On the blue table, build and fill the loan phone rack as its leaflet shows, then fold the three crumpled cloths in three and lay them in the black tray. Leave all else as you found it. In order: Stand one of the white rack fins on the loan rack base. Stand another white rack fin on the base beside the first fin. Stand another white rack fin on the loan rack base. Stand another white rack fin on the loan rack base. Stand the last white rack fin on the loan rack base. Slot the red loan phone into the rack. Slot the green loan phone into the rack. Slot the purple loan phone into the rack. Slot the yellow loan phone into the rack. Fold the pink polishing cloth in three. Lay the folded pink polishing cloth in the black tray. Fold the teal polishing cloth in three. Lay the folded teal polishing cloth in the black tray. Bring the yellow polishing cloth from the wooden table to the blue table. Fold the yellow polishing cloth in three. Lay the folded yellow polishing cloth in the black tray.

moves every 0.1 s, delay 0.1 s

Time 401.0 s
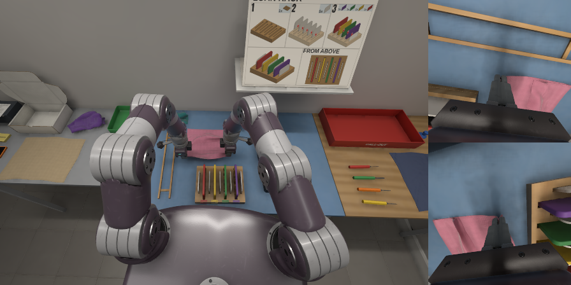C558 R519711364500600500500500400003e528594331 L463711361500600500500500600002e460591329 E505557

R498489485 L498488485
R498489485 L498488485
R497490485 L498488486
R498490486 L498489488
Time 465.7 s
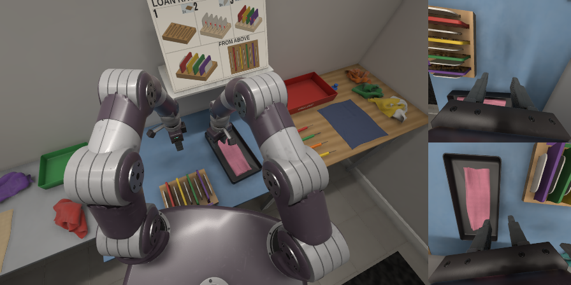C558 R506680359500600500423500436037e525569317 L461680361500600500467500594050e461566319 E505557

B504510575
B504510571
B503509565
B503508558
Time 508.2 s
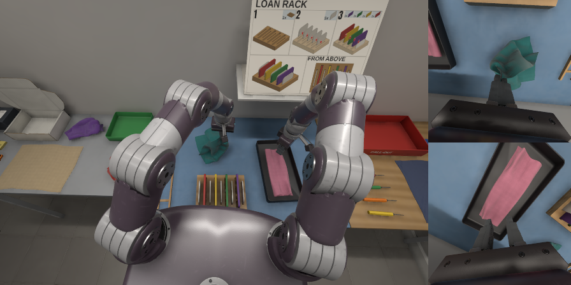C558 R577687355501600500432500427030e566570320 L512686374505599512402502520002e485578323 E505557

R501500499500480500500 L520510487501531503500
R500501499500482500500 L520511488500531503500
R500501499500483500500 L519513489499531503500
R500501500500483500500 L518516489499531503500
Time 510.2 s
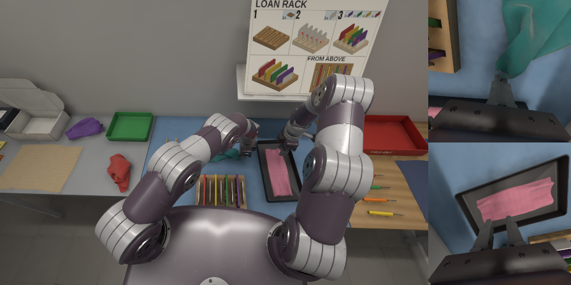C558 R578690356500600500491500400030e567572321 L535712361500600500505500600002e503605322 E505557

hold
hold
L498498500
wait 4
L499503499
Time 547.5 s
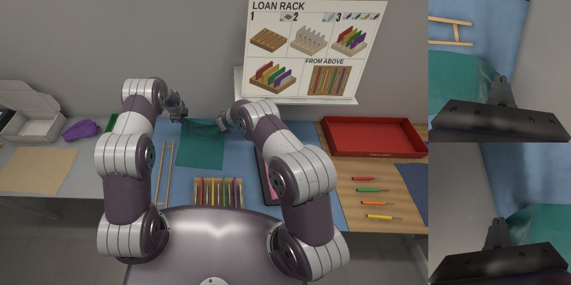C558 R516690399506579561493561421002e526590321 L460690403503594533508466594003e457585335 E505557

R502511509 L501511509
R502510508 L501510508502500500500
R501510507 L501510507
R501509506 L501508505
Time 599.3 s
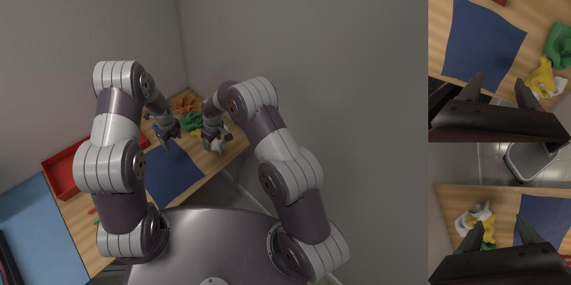C557 R500681362500600500442500419070e520573319 L454681364500600500558500581069e455565325 E505557

hold
hold
hold
hold
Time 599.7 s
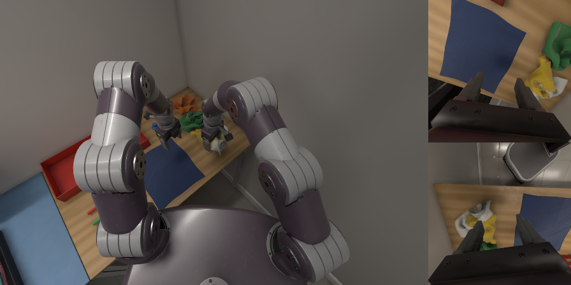C558 R499681362500600500442500419070e519573318 L454681363500600500558500581069e454565323 E505557

B506500506
B519499517
R501501502 B533498529
B542498537
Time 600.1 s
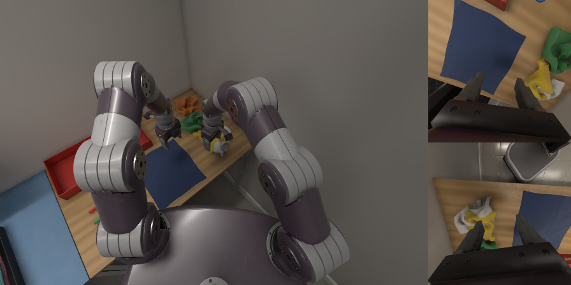C557 R500681364500600501442501419070e520573320 L454681365500600501558499581069e455565326 E505557

B545498539
B540498535
L500498497 B530499527
B515499514
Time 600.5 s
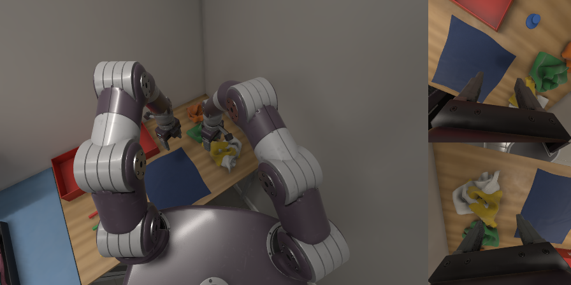C558 R499682361500600499442499419070e519573314 L454682362500600499558501581069e454565320 E505557

hold
hold
hold
hold
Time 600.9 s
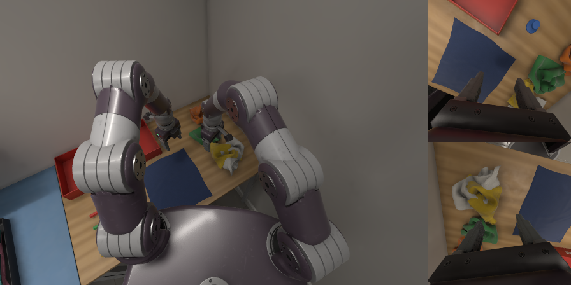C558 R499681362500600500442500419070e519572319 L454681363500600500558500581069e454565325 E505557

hold
hold
hold
hold
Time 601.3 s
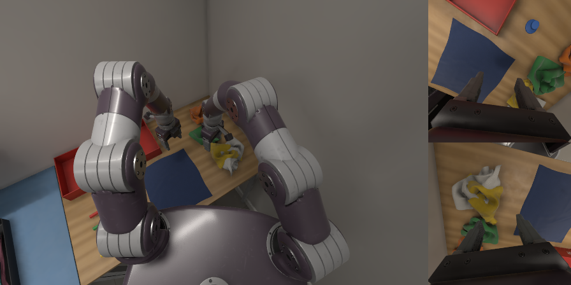C558 R500682362500600500442500419070e519573318 L454682363500600500558500581069e454565323 E505557

hold
R502499500500511500497
R503500502500522500495
R505501502500529501500
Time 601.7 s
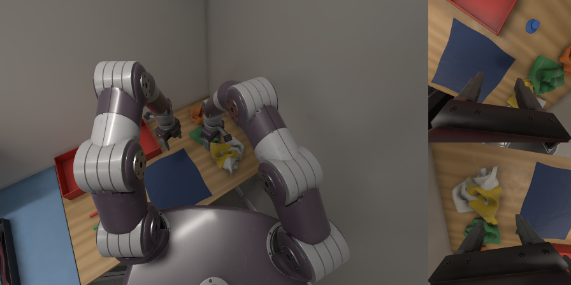C558 R500681362500600500433500426065e519573319 L454681364500600500558500581069e454565324 E505557

R508501503500535501496
R510501504500539500500
R512503505500542500497
R515505507500544500500
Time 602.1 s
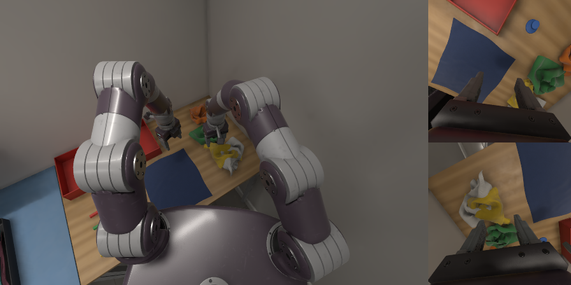C558 R503682364500600500404500472058e521574320 L454681363500600500558500581069e454565324 E505557

R517506509500546500496
R518507509500546500500
R519508509500546501497
R519509510501545501500
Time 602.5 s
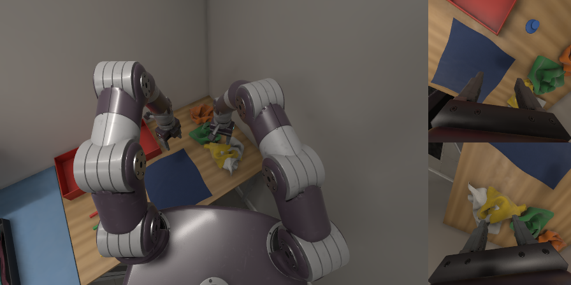C558 R510686368500600500408500540051e525577323 L454681363500600500558500581069e454565324 E505557

R520510511500543500497
R519510511500540500500
R518510510501536500500
R516508508501531500500
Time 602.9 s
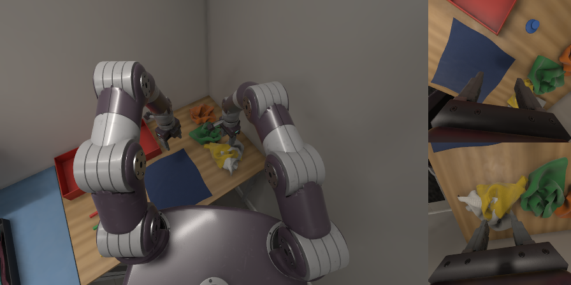C558 R518690373500600500451500587048e530582326 L454681363500600500558500581069e454565324 E505557

R513507506500526500500
R508504504500515500500
R503501500500504500497
R500498499501500500500
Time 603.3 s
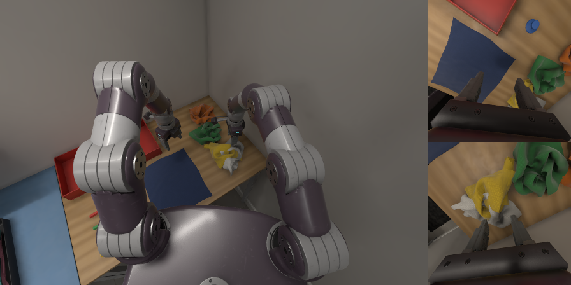C558 R523693376500600500480500598048e533585329 L454681363500600500558500581069e454565324 E505557

hold
hold
hold
R499504502499501500496
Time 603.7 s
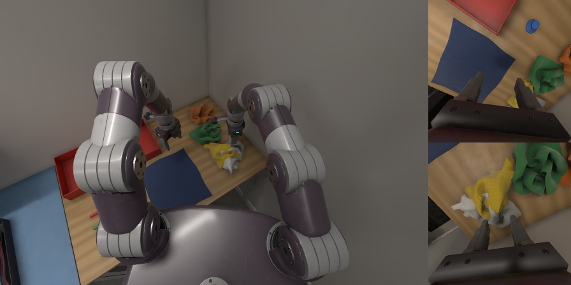C558 R523693376500600500479500598045e533585329 L454681363500600500558500581069e454565324 E505557

R496508506499503500489
R493512509499504500500
R492514511499505500492
R492516511499505500500
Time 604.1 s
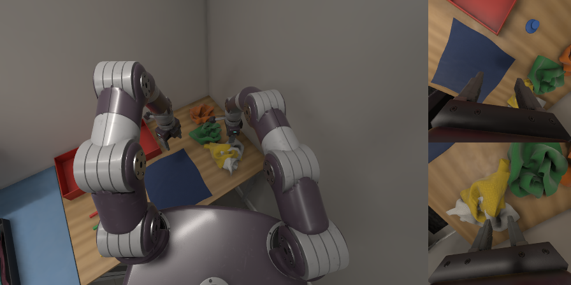C558 R521697379500600498484502599026e532591330 L454681363500600500558500581069e454565324 E505557

R492516510499505500500
R495516506
R498515502500501500500
R500513500
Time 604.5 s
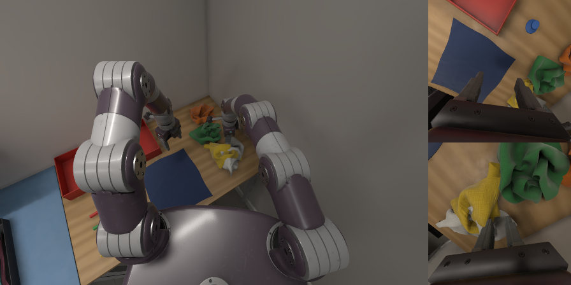C558 R518705383500600496490504599026e530603332 L454681363500600500558500581069e454565324 E505557

R501510499501500500497
hold
R501501498
hold
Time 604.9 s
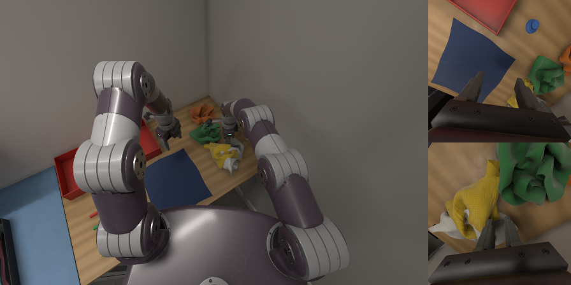C558 R518709383500600497490503599023e530607333 L454681363500600500558500581069e454565324 E505557

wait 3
R500500498
R499502498
R499504498
R499504498
R499504497
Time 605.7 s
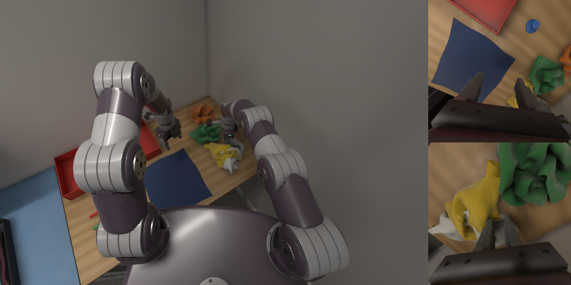C558 R517710383500600497490503599023e530608333 L454681363500600500558500581069e454565324 E505557

R499504497
R499504497
R499504498
R499505498
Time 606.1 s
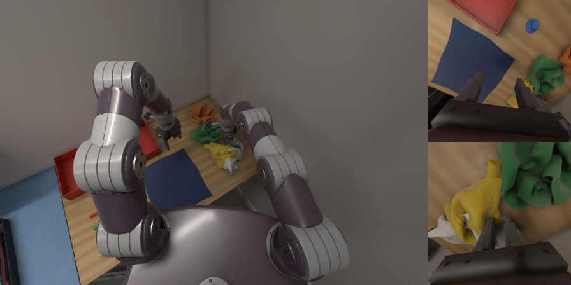C558 R517712382500600497490503599023e529610332 L454681363500600500558500581069e454565324 E505557

R500505499
R500504499
R501504498
R501505498
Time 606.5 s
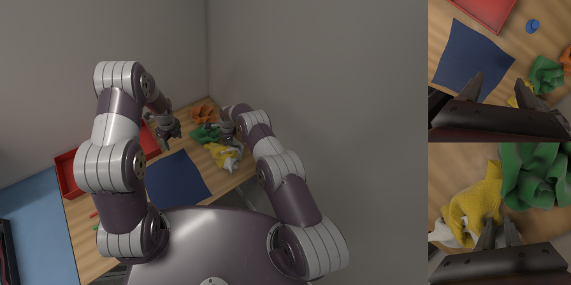C558 R516715382500600497490503599023e529612332 L454681363500600500558500581069e454565324 E505557

R501505499
R500504500
R500504499
R501505498
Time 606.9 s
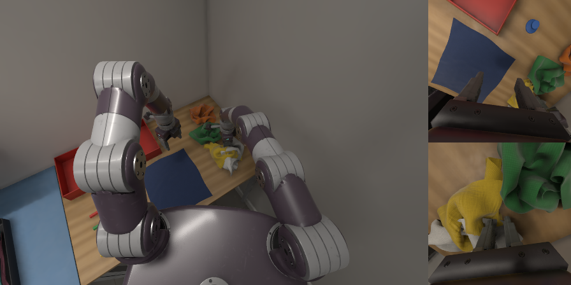C558 R516717382500600497490503599023e529615332 L454681363500600500558500581069e454565324 E505557

R501505499
R500504499
R500503499
R501499499
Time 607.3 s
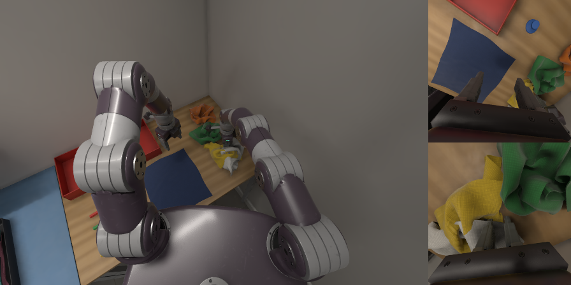C558 R516719382500600497490503599023e529617332 L454681363500600500558500581069e454565324 E505557

hold
hold
hold
hold
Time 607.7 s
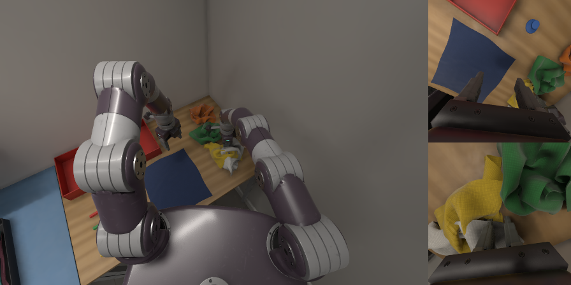C558 R516719382500600497490503599023e529617332 L454681363500600500558500581069e454565324 E505557

hold
R501494499
R501487499500500500503
R500479499
R501474497
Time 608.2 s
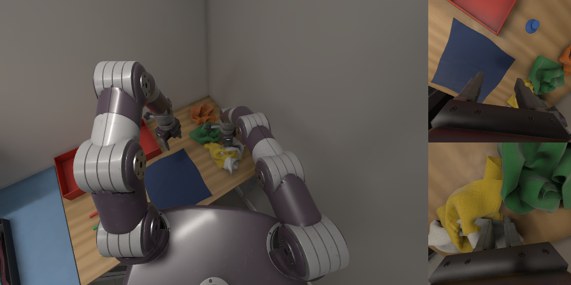C558 R516716382500600497490503599023e529614332 L454681363500600500558500581069e454565324 E505557

R506476493500498500500
R512481487501494500500
R519487480502491500500
R523492475502489500500
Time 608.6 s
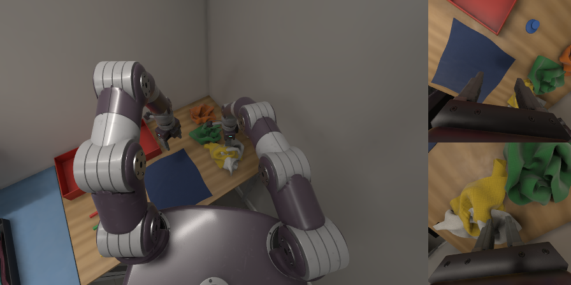C558 R519707379500600498486502599026e530601332 L454681363500600500558500581069e454565324 E505557

R524496473501488500497
R524498474500487500500
R523501475500487500500
R521503476500488500500
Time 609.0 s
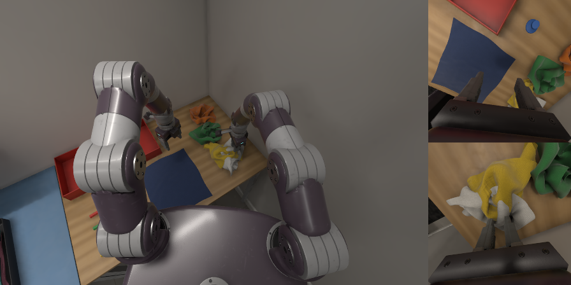C558 R529705369500600500468500595023e535590330 L454681363500600500558500581069e454565324 E505557

R517503480500491500500
R512503486500494500500
R506501492499497499500
R502500496499499499500
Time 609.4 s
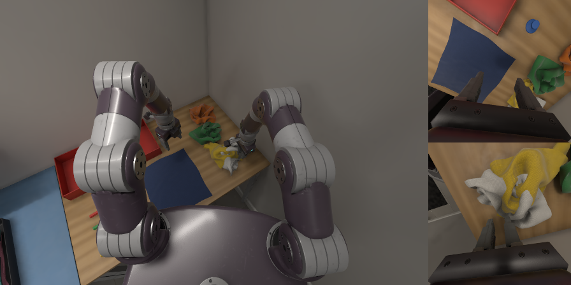C558 R536706360499600501455499589023e539587329 L454681363500600500558500581069e454565324 E505557

R500499499
hold
hold
hold
R501505500501500501500
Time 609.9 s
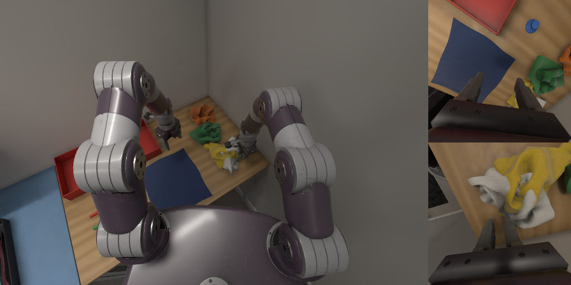C558 R536707360500600500454500589023e539587328 L454681363500600500558500581069e454565324 E505557

R502511500
R502516501502500501500
R502517502503500501500
R502516500
